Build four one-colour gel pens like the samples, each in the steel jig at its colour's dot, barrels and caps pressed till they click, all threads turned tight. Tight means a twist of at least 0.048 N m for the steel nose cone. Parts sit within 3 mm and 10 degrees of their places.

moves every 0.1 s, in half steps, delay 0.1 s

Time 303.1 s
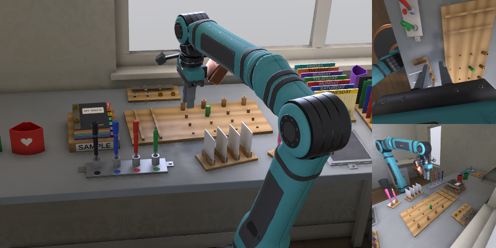C531 R510720638498600499470500595025

R611540567503488497500
R611544565503488499500
R610546565501488498500
R610550565501490498500
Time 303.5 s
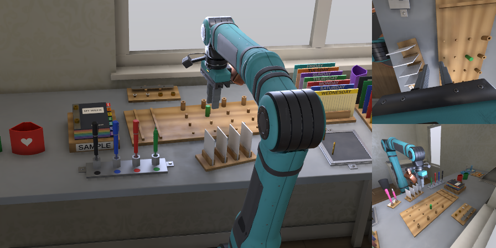C531 R528727649498600500464500593025

R608556565501488496500
R603564560502488496500
R592570553502488496500
R568572538
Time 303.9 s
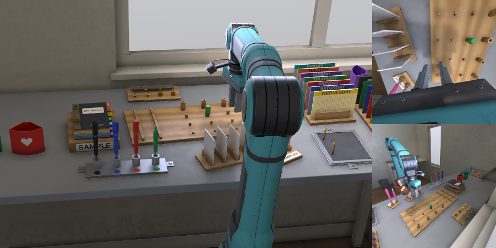C531 R546736660499600500457500590025

R542566523501494498500
R520546510
hold
hold
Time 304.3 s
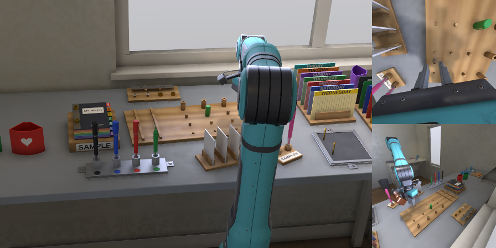C531 R553747664500600499454500589025

hold
hold
R498520499
R498538499
R498544499
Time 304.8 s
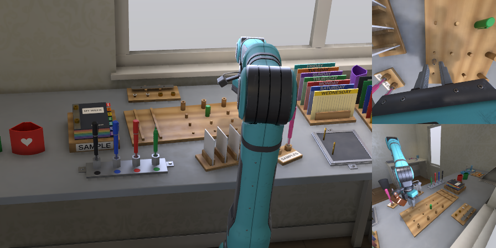C531 R553749664500600500454500589025

R498534499
R498520499
R501510498
R501506498
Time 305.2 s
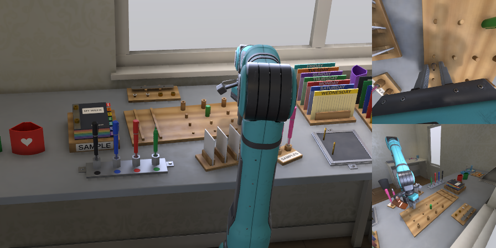C531 R553755664500600500454500589025

hold
hold
hold
R499498497500500500475
hold
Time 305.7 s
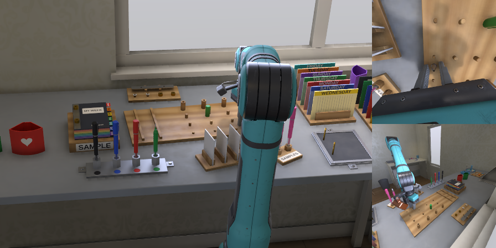C531 R553755664500600500454500589025

hold
hold
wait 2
R497474496500498500500
R490450493500492500500
